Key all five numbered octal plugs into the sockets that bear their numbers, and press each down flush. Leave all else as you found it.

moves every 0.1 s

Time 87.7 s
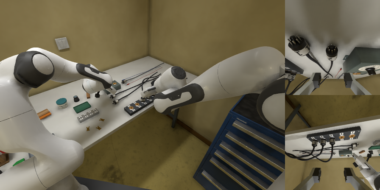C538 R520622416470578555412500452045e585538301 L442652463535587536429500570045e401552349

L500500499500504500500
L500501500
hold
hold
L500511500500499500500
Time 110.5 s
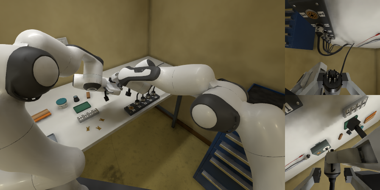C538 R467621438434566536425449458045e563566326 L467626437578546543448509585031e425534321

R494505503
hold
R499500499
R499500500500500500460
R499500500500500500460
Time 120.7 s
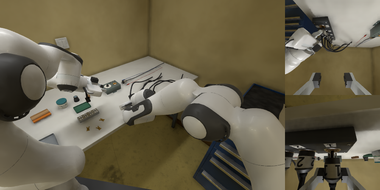C538 R482654427459571558418499443031e555567322 L444617422577549542449506586045e427530302

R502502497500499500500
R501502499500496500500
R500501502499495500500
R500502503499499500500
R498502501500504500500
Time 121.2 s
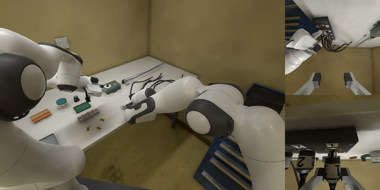C538 R483654427457571556420499440031e558566324 L444617422577549542449506586045e427530302

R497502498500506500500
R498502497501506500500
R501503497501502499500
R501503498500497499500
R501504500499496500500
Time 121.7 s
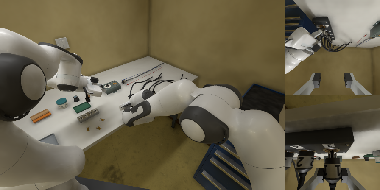C538 R482654427460571559417499444031e555567321 L444617422577549542449506586045e427530302

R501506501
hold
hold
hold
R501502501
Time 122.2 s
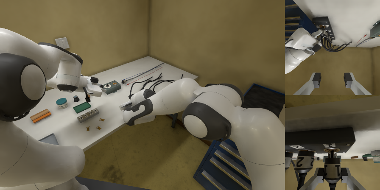C538 R482654427459571558418499443031e556567322 L444617422577549542449506586045e427530302

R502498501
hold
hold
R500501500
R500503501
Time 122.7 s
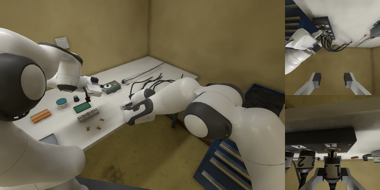C538 R483654427459571557418499443031e556566322 L444617422577549542449506586045e427530302

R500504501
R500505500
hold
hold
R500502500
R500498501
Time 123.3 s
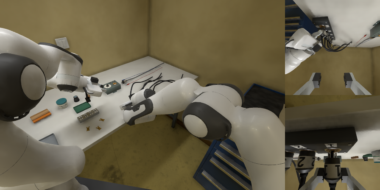C538 R483654427459571557418499443031e556566322 L444617422577549542449506586045e427530302

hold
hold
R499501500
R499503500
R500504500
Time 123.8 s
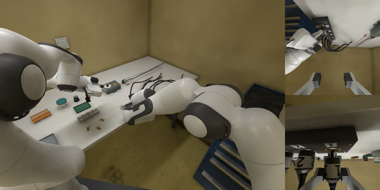C538 R483654428459571558418499443031e556567322 L444617422577549542449506586045e427530302

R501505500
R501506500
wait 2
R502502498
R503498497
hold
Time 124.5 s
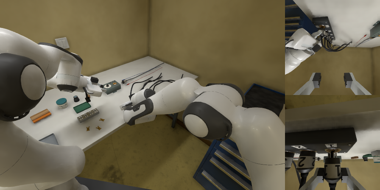C538 R483654427459571557418499443031e557566322 L444617422577549542449506586045e427530302

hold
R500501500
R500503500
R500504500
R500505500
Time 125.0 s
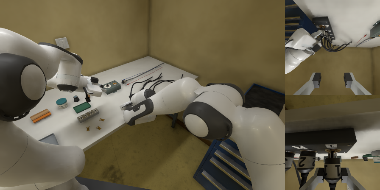C538 R483654427459571557418499443031e557566322 L444617422577549542449506586045e427530302

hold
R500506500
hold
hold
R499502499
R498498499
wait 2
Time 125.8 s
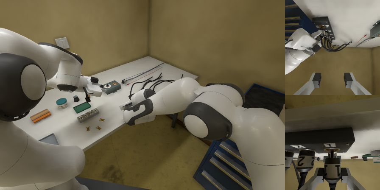C538 R483653427459571557418499443031e556566321 L444617422577549542449506586045e427530302

R500501500
R500503500
R500504500
R500505500
R500506500
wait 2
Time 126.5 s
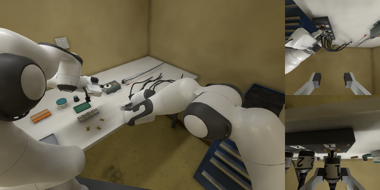C538 R483654427459571558418499443031e556566322 L444617422577549542449506586045e427530302

R502502501
R503498502
hold
R501498501
R500501500
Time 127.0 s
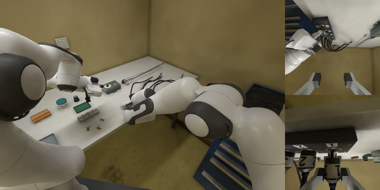C538 R483653427459571557418499443031e557566322 L444617422577549542449506586045e427530302

R500503501
R500505501
R501505500
hold
hold
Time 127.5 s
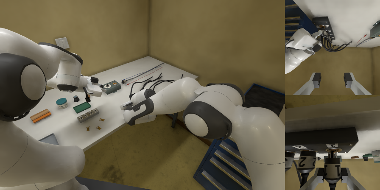C538 R483654427459570558418499443031e557566323 L444617422577549542449506586045e427530302

hold
R500500498
R499495497
R499490496
R500488496
R500493497
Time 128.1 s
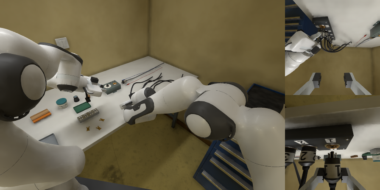C538 R483651426459571557418499443031e557564320 L444617422577549542449506586045e427530302

hold
hold
hold
hold
hold
R500503500501500500500
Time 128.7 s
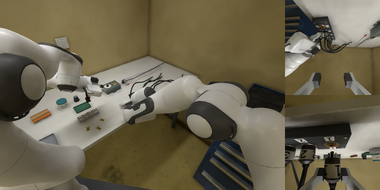C538 R483650426459571557418499443031e557563320 L444617422577549542449506586045e427530302

R500506501
R500508502501501500500
R500506503501502500500
R499505501501502500500
R500504501
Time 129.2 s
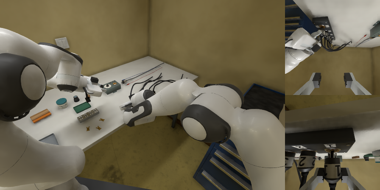C538 R483654426460570559417499445031e555566320 L444617422577549542449506586045e427530302

R500504500500498500500
R500503501500495500500
R500504500500498500500
R501503500500502501500
R500503500500502500500
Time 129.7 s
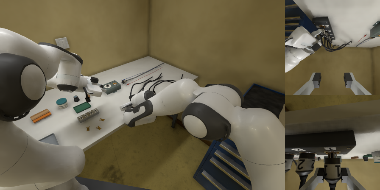C538 R483655427459570559417499444031e556567322 L444617422577549542449506586045e427530302

hold
hold
R501502500
hold
R500505500
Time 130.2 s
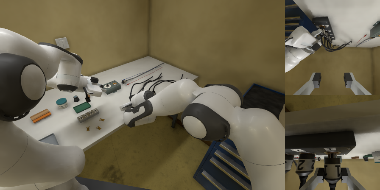C538 R483655427459570559417499444031e556567322 L444617422577549542449506586045e427530302

R500509499500499500500
R500511499
R500514499
R500514498501499499500
R500515498501499499500
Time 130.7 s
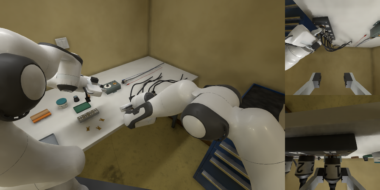C538 R483656426459568561418500443031e556568323 L444617422577549542449506586045e427530302

R500516499497500499500
R500516500494499499500
R501516498498499499500
R501516497503500499500
R500517498499499498500
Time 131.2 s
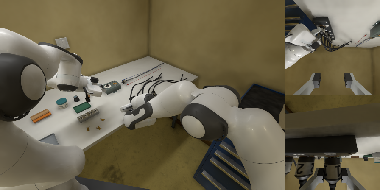C538 R483657426458567561418501443031e556569323 L444617422577549542449506586045e427530302

R501517499493499498500
R501515498497500499500
R501515497502500499500
R501515498500499498500
R500514498495499497500
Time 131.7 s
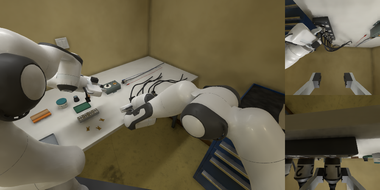C538 R483657427458568560418500443031e556569324 L444617422577549542449506586045e427530302

R500508499
R500503500498500499500
R500500500
R499498500
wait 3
R500502500
R500506499500499500500
